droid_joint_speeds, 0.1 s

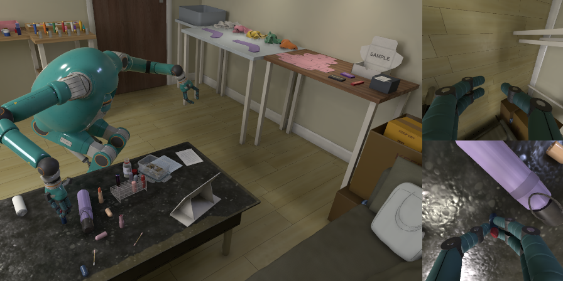R joints -28 60 45 101 82 -69 -5, 206 -639 472, 1 2 -100, 97 -25 1, 4, tips 0 -12 144, 12 10 146, -12 10 146. L joints 42 73 3 120 -134 87 74, 560 414 575, 47 19 -86, 67 56 48, 27, tips 0 23 145, 12 -21 146, -12 -21 146. Torso joints 159. Base. Camera 895 -1522 1438, -9 85 -51, 99 14 6

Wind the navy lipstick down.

[-0.08, 0.10, -0.03, -0.04, 0.08, 0.07, -2.21, 1.00, 0.000, 0.000, 0.000, 0.000, 0.000, 0.000, 0.000, 0.000, 0.000, 0.00, 0.00, 0.00, 0.00, 0.00, 0.00, 0.00, 0.78, 0.000, 0.000, 0.000, 0.000, 0.000, 0.000, 0.000, 0.000, 0.000, 0.000, 0.000, 0.000, 0.00]
